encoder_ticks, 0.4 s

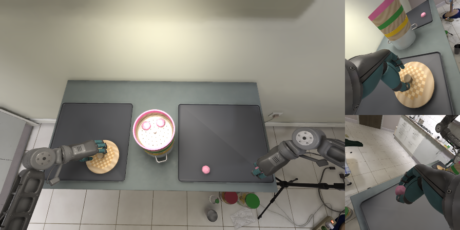R joints 53 85 -93 113 110 -66 -106, 250 -360 117, -9 -6 -99, -53 85 0, 28, tips 15 25 124, 24 67 125, 6 68 125, -10 40 59. L joints -32 35 14 116 70 -67 -64, 315 334 75, 0 0 -100, -49 87 0, 47, tips 15 -15 124, 21 -78 125, 3 -77 125, -12 -78 122. Torso joints 480. Base. Head 0 69. Camera 216 0 818, 36 0 -93, 0 -100 0
2653,3017,993,3339,3299,1294,841,28,15,25,124,24,67,125,6,68,125,-10,40,59,1681,2449,2203,3365,2842,1284,1323,47,15,-15,124,21,-78,125,3,-77,125,-12,-78,122,480,0,0,2048,2048,2830

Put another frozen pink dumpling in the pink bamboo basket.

2739,2915,999,3415,3266,1253,1014,13,16,37,121,23,60,123,6,62,123,-10,41,57,1682,2449,2203,3365,2842,1284,1323,47,15,-16,124,21,-78,125,4,-77,125,-13,-79,122,480,0,0,2048,2048,2830
